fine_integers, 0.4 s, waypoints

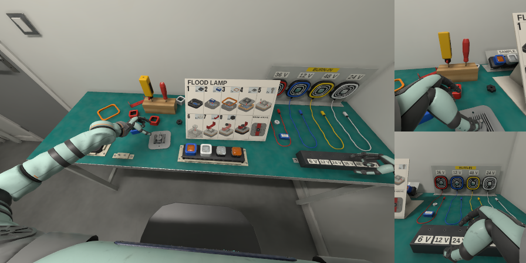R 359 -588 111, 22 66 -72, 95 -31 0, 34, tips 13 7 104, 12 70 105, 5 37 62. L 494 270 95, 20 -63 -75, -96 -29 0, 43, tips 12 -1 105, 13 -77 105, 5 -37 62. Base. Camera 115 5 597, 59 5 -80, 7 -100 -1
35908,-58767,11060,-20789,-15043,-8409,3372,1267,738,10434,1235,7049,10524,543,3690,6210,49355,27023,9474,20938,-15457,7912,4279,1241,-148,10461,1261,-7712,10518,528,-3663,6224,0,0,0

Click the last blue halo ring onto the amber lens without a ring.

35904,-58714,11092,-20790,-15042,-8410,3370,1285,746,10437,1238,7070,10525,545,3673,6148,52551,42480,8790,21359,-15179,7930,4272,1238,-160,10463,1271,-7742,10510,530,-3664,6236,-6,-11,0
